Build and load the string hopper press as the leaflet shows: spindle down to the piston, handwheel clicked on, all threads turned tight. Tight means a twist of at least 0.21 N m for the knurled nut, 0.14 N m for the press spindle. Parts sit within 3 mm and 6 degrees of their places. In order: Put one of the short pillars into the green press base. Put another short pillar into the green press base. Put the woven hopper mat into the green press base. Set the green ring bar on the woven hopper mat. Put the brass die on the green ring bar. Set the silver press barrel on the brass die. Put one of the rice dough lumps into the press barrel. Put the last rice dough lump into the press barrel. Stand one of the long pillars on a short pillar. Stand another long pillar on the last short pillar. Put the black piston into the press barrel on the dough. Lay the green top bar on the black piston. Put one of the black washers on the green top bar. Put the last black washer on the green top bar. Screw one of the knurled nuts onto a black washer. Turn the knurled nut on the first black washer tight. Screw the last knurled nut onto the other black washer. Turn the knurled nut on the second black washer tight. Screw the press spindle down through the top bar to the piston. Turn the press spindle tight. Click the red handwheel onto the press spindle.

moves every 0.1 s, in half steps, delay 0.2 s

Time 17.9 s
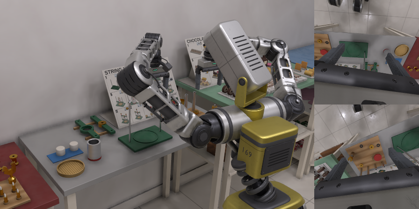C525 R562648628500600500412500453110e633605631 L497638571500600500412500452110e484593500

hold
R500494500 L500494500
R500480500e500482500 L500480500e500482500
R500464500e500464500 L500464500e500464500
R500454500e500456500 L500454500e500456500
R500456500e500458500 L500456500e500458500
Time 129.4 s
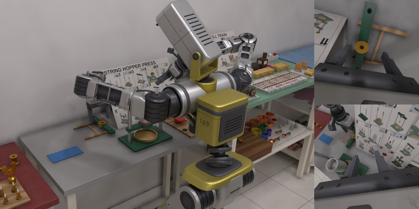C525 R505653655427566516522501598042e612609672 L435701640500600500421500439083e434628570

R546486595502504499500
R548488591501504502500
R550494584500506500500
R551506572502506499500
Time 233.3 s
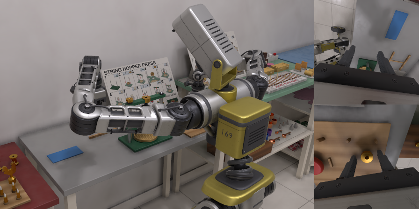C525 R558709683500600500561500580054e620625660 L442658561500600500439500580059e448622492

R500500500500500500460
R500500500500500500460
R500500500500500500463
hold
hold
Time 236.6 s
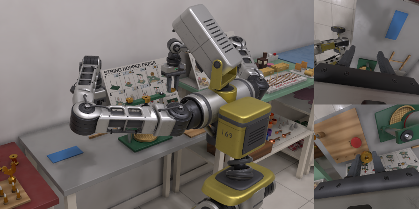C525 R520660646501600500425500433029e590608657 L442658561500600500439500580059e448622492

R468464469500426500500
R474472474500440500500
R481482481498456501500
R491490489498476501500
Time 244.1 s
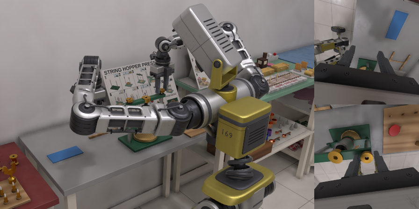C525 R509656629500600500556500583039e578592645 L442658561500600500439500580059e448622492

R500500500500396500500e499520513
R500502500500396500500
R500502500500394500500
R500500500499394498500
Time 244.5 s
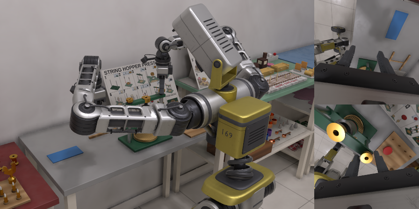C525 R509656629500600500481500598039e578597648 L442658561500600500439500580059e448622492

R500500500500394500500e498518508
R500500500500394500500
R502500499500396500500
R499500498500396500500
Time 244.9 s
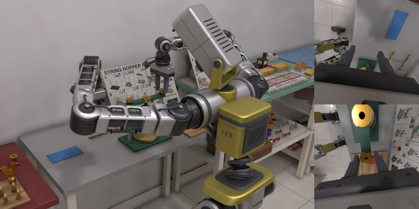C525 R509656629500600500422500563039e578601650 L442658561500600500439500580059e448622492

R500500500500394500500e496514505
R500500500500394500500
R500500500500394500500
R500502500499394498500
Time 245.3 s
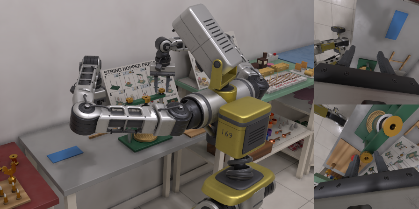C525 R509656629500600500402500480039e577606652 L442658561500600500439500580059e448622492

R500500500502396499500
R500500500500396500500e495514503
R500500500500394500500
R500500500500402500500
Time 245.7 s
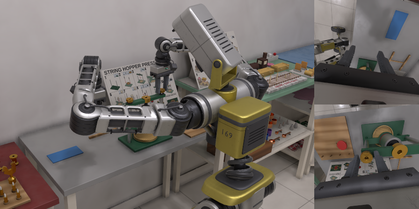C525 R509656629500600500437500422039e576609653 L442658561500600500439500580059e448622492

R500500500500438500500
hold
R500500500500496500500
hold
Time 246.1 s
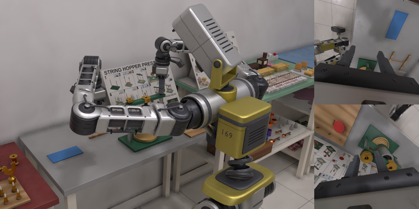C525 R509656629500600500490500401039e576612654 L442658561500600500439500580059e448622492

hold
R500500500500544500461e501490497
R500500500500588500500
R500500500500604500500
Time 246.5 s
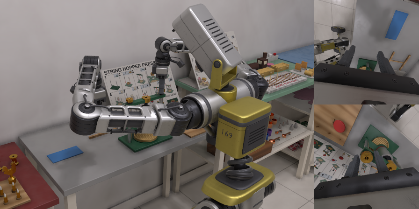C525 R509656629500600500478500402034e576612654 L442658561500600500439500580059e448622492

R500500500500606500500e503480493
R500500500500606500500
R500500500500606500500
R500500500500606500500
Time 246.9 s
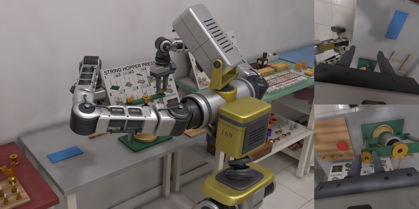C525 R509656629500600500421500439028e576609653 L442658561500600500439500580059e448622492

R500500500500604500500e502478492
R499500498500604500500
R499500498500606500500
R499500498500606500500
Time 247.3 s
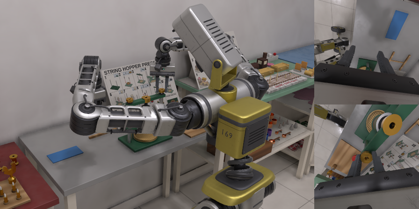C525 R509656629500600500402500522028e577604652 L442658561500600500439500580059e448622492

R500500500500604500500e502476489
R500500500500604500500
R499500498500606500500
R499500498500606500500
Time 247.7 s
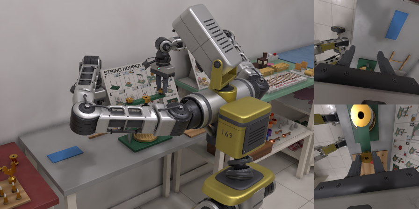C525 R509656629500600500447500585028e578599650 L442658561500600500439500580059e448622492

R499500498500604500500
R500500500500604500500e502472484
R500500500500606500500
R500500500500606500500
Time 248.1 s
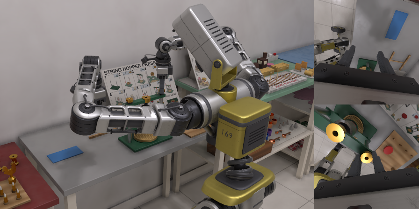C525 R509656629500600500513500599028e578596648 L442658561500600500439500580059e448622492

R500500500500606500500
R500500500500606500500
R500500500500604500500e498472475
R500500500500604500500
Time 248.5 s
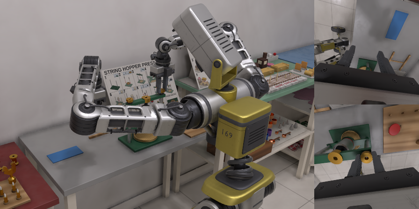C525 R509657629500600500580500560028e579591644 L442658561500600500439500580059e448622492

R500500500500606500500
R500500500500606500500
R500500500500604500500
R500500500500604500500
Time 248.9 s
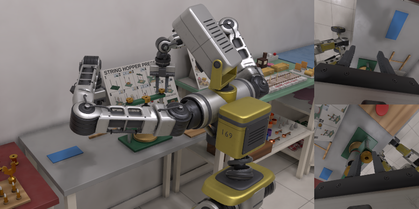C525 R509657629500600500599500486028e578585639 L442658561500600500439500580059e448622492

R500500500500598500500e493472467
R500500500500562500500
R500500500500522500500
hold
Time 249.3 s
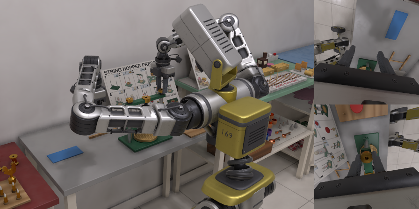C525 R509657629500600500563500422028e577579632 L442658561500600500439500580059e448622492

hold
R500500500500456500511
R500500500500412500500
R498500501500396500500
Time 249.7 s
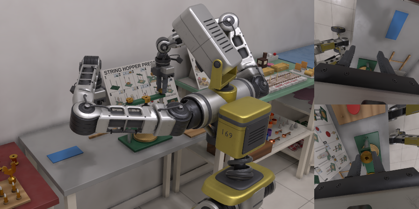C525 R509657629500600500565500424033e577578632 L442658561500600500439500580059e448622492

R500500500500394500500
R500500500500394500500
R500500500500394500500
R500500500500396500500e500522519
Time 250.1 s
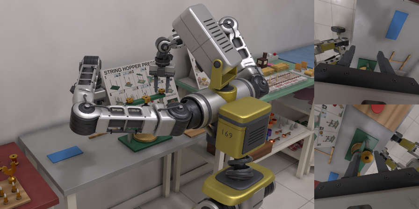C525 R509657629500600500600500491039e578584639 L442658561500600500439500580059e448622492

R500500500500396500500
R500500500500394500500
R500502500500394500500
R500502500500396500500
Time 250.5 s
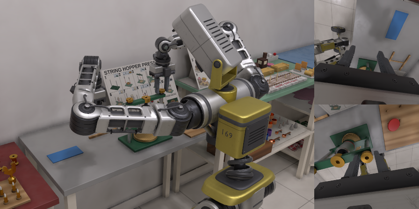C525 R509656629500600500576500564039e578590643 L442658561500600500439500580059e448622492

R500500500500396500500e499520513
R500500500500394500500
R500500500500394500500
R500500500500394500500
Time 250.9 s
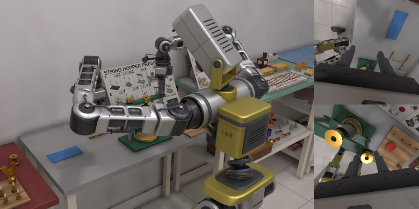C525 R509656629500600500498500600039e578596648 L442658561500600500439500580059e448622492

R500500500500396500500
R500500500500396500500e498516508
R500500500500394500500
R500500500500394500500
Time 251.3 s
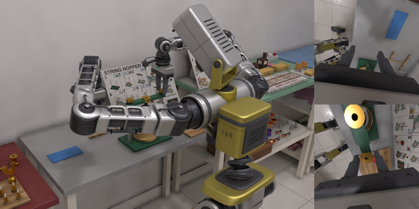C525 R509657629500600500435500576039e578601650 L442658561500600500439500580059e448622492

R500502500500394500500
R500500500499396498500
R500500500500396500500e495514503
R500500500500394500500
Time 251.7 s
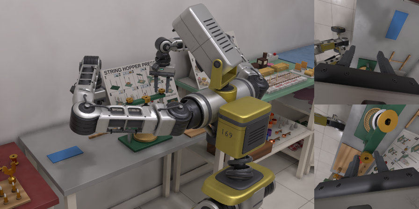C525 R509657629500600500400500507039e577605652 L442658561500600500439500580059e448622492

R500500500500394500500
R500500500500394500500
R500500500500394500500e498512504
R500500500502396499500
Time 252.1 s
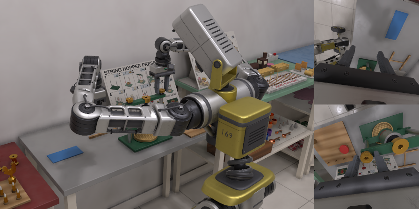C525 R509656629500600500425500434039e576609653 L442658561500600500439500580059e448622492

R500500500500402500500
R500502500500438500500
R500500500500478500500
hold
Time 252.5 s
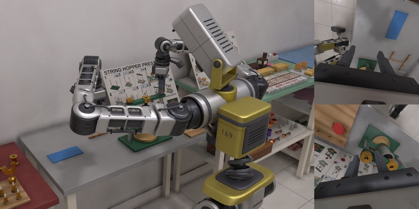C525 R509657629500600500490500400039e576612654 L442658561500600500439500580059e448622492

hold
R500500500500544500461
R500500500500588500500e505484497
R500500500500604500500
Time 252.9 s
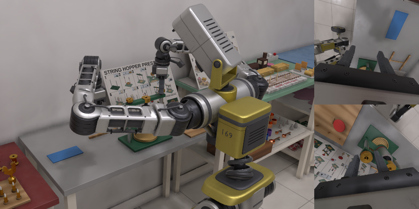C525 R509657629500600500488500401039e575612654 L442658561500600500439500580059e448622492

R500500500500606500500
R500500500500606500500
R500500500500606500500e503478493
R499500498500606500500
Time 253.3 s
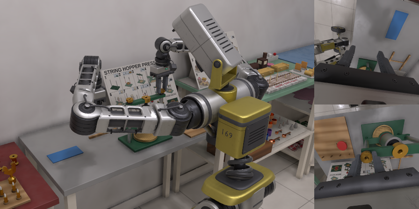C525 R509657629500600500422500437029e576609653 L442658561500600500439500580059e448622492

R499500498500606500500
R499500498500604500500
R499500498500604500500e503478491
R499500498500606500500
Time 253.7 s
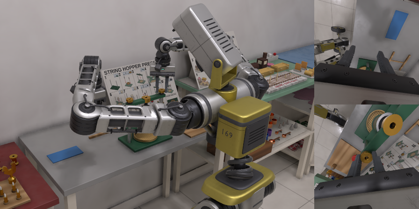C525 R509657629500600500402500521029e577605652 L442658561500600500439500580059e448622492

R499500498500606500500
R499500498500606500500
R499500498500606500500
R497500499500604500500e501476487
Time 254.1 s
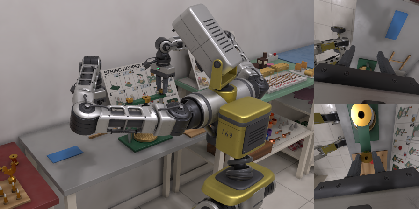C525 R509657629500600500438500578029e578601651 L442658561500600500439500580059e448622492

R497500499500604500500
R497500499500606500500
R500500500500606500500e501472483
R500500500500606500500
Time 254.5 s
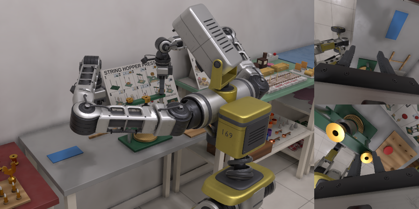C525 R509657629500600500512500599029e578597648 L442658561500600500439500580059e448622492

R500500500500606500500
R500500500502604499500
R499500498502604499500
R499500498500606500500
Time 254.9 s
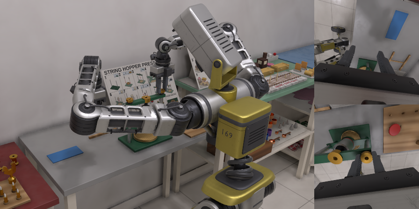C525 R509657629500600500585500553028e578590644 L442658561500600500439500580059e448622492

R499500498500606500500e499470472
R499500498500606500500
R499500498500604500500
R499500498500604500500
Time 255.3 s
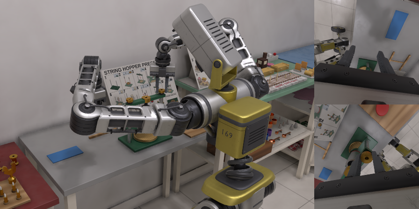C525 R509657629500600500599500487028e578586640 L442658561500600500439500580059e448622492

R499500498500598500500
R499500498500562500500
R499500498500522500500
hold
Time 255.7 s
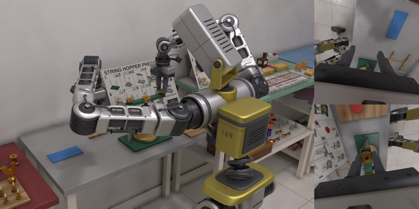C525 R509657629500600500565500424028e578580634 L442658561500600500439500580059e448622492

hold
R499500498500456500511
R499500498500410500500
R500500500500394500500
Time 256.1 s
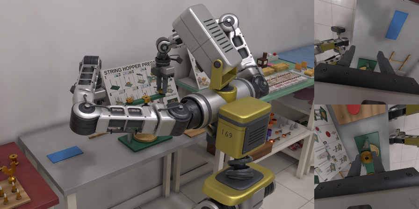C525 R509657629500600500565500424028e577579633 L442658561500600500439500580059e448622492

R501500502500394500500e503524527
R501500502500394500500
R500500500500394500500
R498502501500394500500
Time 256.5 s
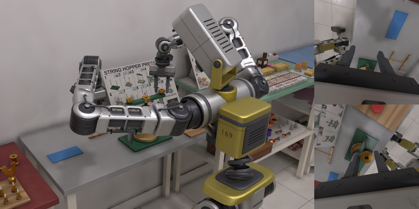C525 R509657629500600500600500492039e578585639 L442658561500600500439500580059e448622492

R498500501500394500500
R500500500500394500500e501522516
R500500500500394500500
R500500500500396500500
